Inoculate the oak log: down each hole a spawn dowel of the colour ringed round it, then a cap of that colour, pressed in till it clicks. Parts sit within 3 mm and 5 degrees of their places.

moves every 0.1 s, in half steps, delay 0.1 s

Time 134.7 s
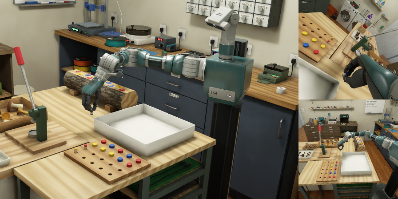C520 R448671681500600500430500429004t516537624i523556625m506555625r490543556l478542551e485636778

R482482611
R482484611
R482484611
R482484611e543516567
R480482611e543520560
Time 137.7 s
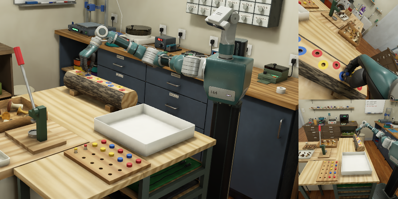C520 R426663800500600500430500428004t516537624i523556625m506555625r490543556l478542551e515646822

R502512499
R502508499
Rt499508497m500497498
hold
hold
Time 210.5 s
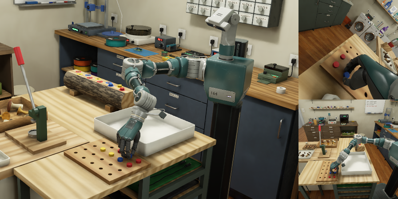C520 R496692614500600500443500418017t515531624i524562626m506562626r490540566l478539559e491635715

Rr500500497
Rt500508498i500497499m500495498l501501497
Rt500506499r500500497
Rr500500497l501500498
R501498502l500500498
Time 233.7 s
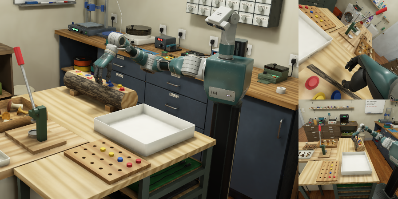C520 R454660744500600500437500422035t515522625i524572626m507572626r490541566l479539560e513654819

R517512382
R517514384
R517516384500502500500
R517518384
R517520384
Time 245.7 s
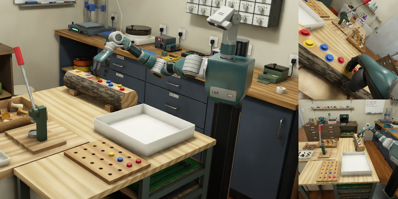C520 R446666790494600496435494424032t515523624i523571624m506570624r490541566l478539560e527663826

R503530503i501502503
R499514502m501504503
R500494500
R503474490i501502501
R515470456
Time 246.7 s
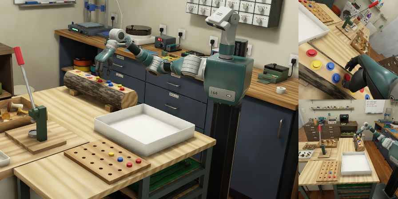C520 R453659769500600501436501424034t515523624i524571626m506572625r490541566l478539560e522659824

R538496390498498499500e468490480
R536498390e463484477
R536500390500498500500e460476474
R538502390e458474471
R538504390e456472466
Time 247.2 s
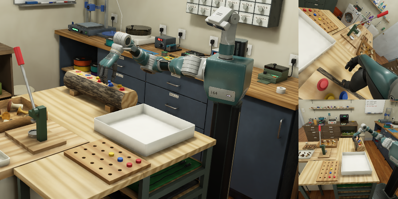C520 R462659741500600501437501422034t515523624i524571626m506572625r490541566l478539560e513655819

R538506390498498499500e453468461
R538506390e449466452
R538506390500498500500
R538506390499498502500
R538508390
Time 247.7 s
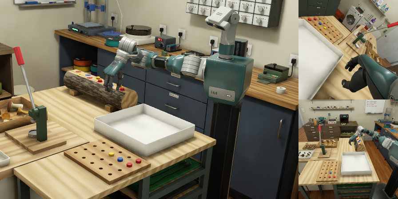C520 R471660713500600501438501422034t515523624i524571626m506572625r490541566l478539560e500646808

R539508393
R537510392500498500500
R537512394
R537512392
R539512393498498501500
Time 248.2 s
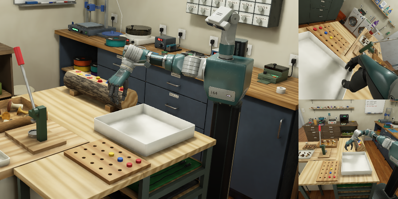C520 R479663685500600501439501421034t515523624i524571626m506572625r490541566l478539560e487635786

R539514395e480468405
R539514395
R537514394499498502500
R539516395
R539518395
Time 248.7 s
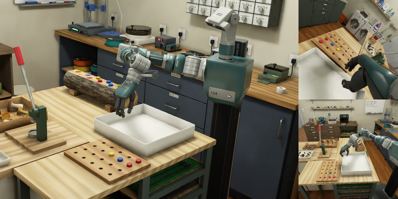C520 R488667657500600501440501420034t515523624i524571626m506572625r490541566l478539560e482627759

R539520395498498499500
R539522395
R536526396e525496399
R536528398498498501500
R538532398
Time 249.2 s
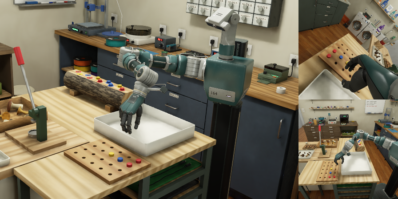C520 R497673629501600501441501419034t515523624i524571626m506572625r490541566l478539560e486625731

R537538402
R532544409499498502500
R529548423
R519546449
R510538474
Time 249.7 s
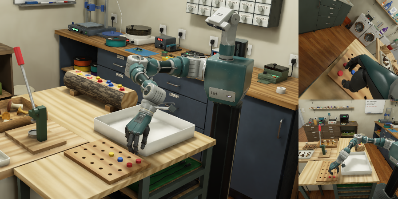C520 R505684606500600501443501418034t515523624i524571626m506572625r490541566l478539560e496629708

R504522493
R502508501498498499500
Re501494498
hold
hold
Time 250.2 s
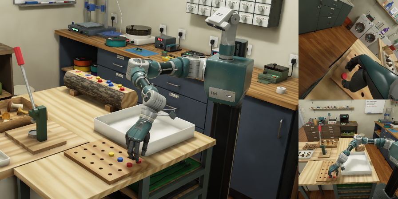C520 R505688604500600500443500418034t515523624i524571626m506572625r490541566l478539560e498632705

R504508501t500502500i500498499m500497500
R503516503t500504499i499496499m500498499l501501499
R503522503t500502500i500496500m500498500l501500500
R501518502t500506500i500492500m500494500
R501510502t500509500i500496500m500491500
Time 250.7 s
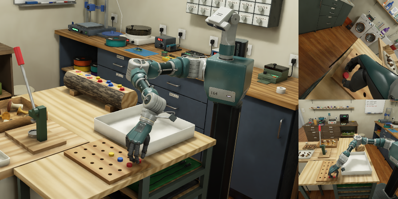C520 R505691604500600500443500418028t515525624i524568625m506569625r490541566l479539559e498632705

Rt500503500i500494500m500495500
Rt500503500i500496500m500495500
Rt499500500i500499500m500499500
Rt500504499i499500499m500498499r500500498l500501498
Rt500503499m500500499r500500497l500500498
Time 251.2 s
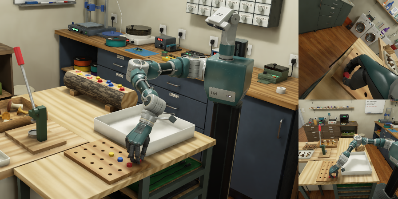C520 R505692604500600500443500418016t515530624i524561625m506562625r490541566l479539560e498633705

Rt500505499i500498500m500497499l500500497
Rt500503499r500500497l500500498
Ri500498500r500501498l500501498
Rr500501498
R503500503t500504499l500501499
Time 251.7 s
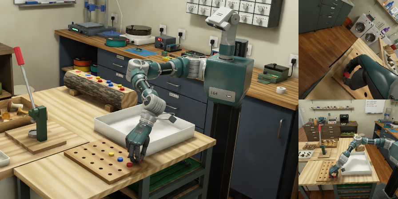C520 R505692604500600500443500418015t515531624i524560625m506562625r490541561l478540556e498633705

R505500506r500500499l501500499
Rr500500499
hold
hold
R504490501
R504478501i500498499l500501499
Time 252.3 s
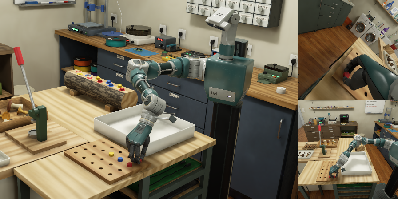C520 R505692605500600500443500418015t515531624i523561625m506562625r490541560l479540555e497633705

R504460501
R500450506r500501499
R489444532
R476448562500502500500
R464454588e455478583
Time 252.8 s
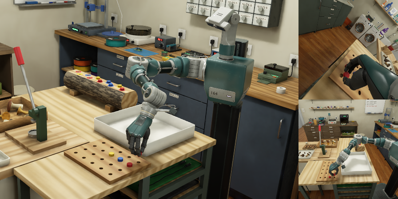C520 R505683607500600500444500417015t515531624i524560625m506562625r490542560l479541554e496629708

R461464599500502500500e457480592
R459472605502502501500t501505499m500496499
R459476605t501506499r500500499
R460478603i499498500l500500499
R459480605500502500500t500506499r500500498
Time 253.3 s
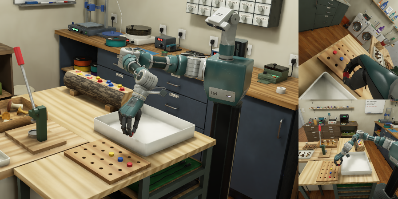C520 R494674632500600500442500419014t516531624i524560625m507562625r490542559l479541554e485626732

R461480605l500500499
R459480605502502499500
R459482605502502499500e499512606
R459484605e506514610
R461484607t499505499i500498499
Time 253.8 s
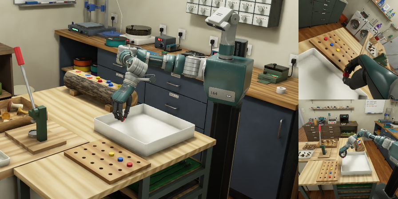C520 R483670659500600500441500420014t516532624i523560625m507562625r490542558l478541553e482629760

R459484607502502501500t499503499m500497499r499500501
R459484605l501500501
R459486605t500504499i500499500
R459486605500502500500r500500501
R459488607
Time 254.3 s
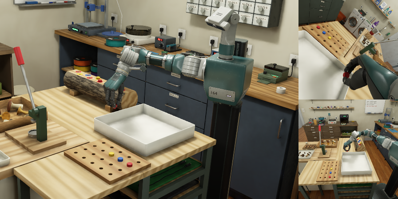C520 R473666686500600500440500420015t515531624i523560625m507561625r490542559l479541553e487635786

R459488605
R459488605
R457486604501502498500e543536558
R459488607
R459490607500502500500i500498499
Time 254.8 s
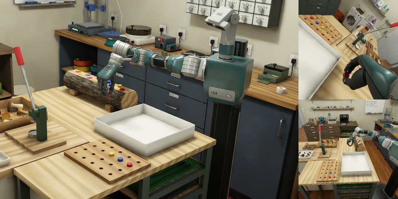C520 R462663713500600500439500421015t515531624i523560625m507562625r490542559l479541554e499644806

R459492607502502501500t500505499
R459490605e536524533
R459490605e533526528
R457492604500502500500e529520523
R457492604e525514520
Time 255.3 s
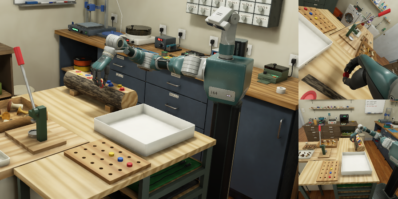C520 R451661741500600500438500422014t515531624i524560625m507562625r490542559l479541554e509651816

R459494605e519510514
R459494605502502501500e512510508
R457496604
R458498602r500500499
R461502599500502500500t501507498i499497499m499496498l500500499
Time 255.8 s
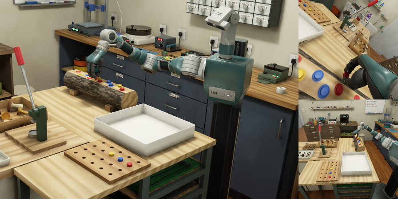C520 R440660768500600500436500423014t515531624i524560625m507562625r490542559l479541554e514654820

R466504590
R474508567r500501499
R484512541502502501500t500506499
R493508519t499504499i500498500m500497499
Rr500500501l500500501
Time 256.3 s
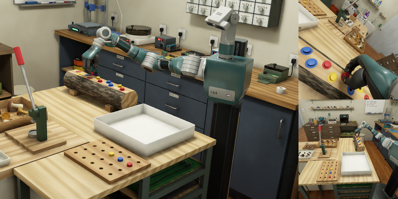C520 R432662788500600500435500424014t516532624i523560625m506561625r490542558l478541553e515653821

Rr500499501
Rt500505499
hold
hold
R501500496
R502500494
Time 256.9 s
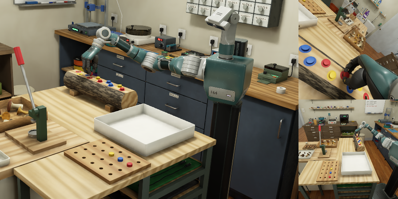C520 R431662789500600500435501424014t516531624i524560625m506561625r490542559l478541554e515653821

hold
hold
hold
R496504499
R492510498
R494516498
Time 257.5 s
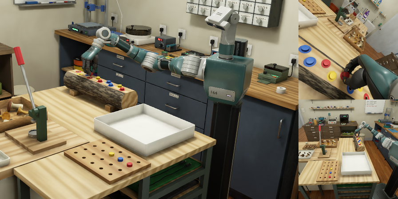C520 R431663789500600500435501424014t516531624i524560625m506561625r490542559l478541554e514653821

R499516498t500504499m500498499
R502516499t500501500i500499500m500499500
R502514499t500499500i500501500m500501500
Rt500498500i500502500m500501500
Rt500498500i500502500m500502500
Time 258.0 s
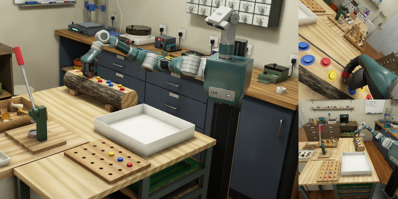C520 R430667789500600500435501424015t516530625i524560625m506562625r490542559l478541554e515654821

Rt500497500i500503500m500503500
R502496499t500495500i500507500m500506500r500500501l500500501
R503484497t500493500i500509500m500508500r500498503l501498503
R504472499t500495500e488498490
R513474512r500498503l501499504
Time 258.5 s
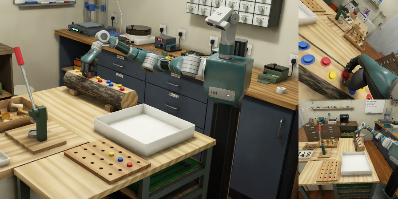C520 R430666789500600500435500424027t515525625i524567625m506568625r490541560l478540555e515653821

R524484526r500500502
R524494526r500500502l500500502
R516500515r500500502l500500502
Rr500500502
hold
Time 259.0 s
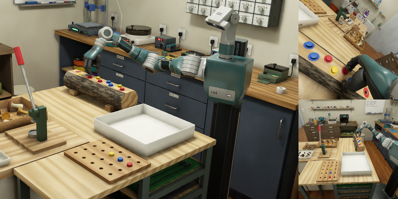C520 R434663793500600500435500424034t515522625i524571625m506572625r490539564l479539559e517654822

Rr500501501
hold
R502500499
R502508499
R502518499
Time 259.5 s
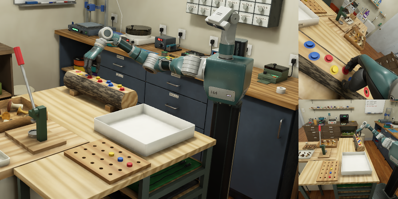C520 R434663793500600500435501424034t515522625i524571625m506572625r490540566l479539560e517654822

R502526499
R504530501
R505540506i500502501
R506548508
R506550508m501502502
